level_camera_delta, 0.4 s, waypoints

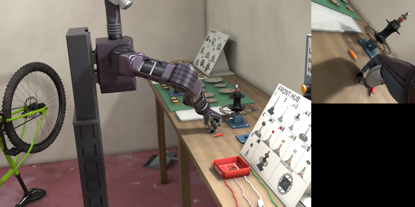R 205 660 1641, 0 100 0, 88 0 48, 2, tips 13 30 104, 14 52 105, 5 37 60, -8 34 53, -18 33 48. Base. Camera 673, -2 30 95, 100 6 0

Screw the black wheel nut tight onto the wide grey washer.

R500478501500498500498t501511496i501490497m500500496r500500498l501500498
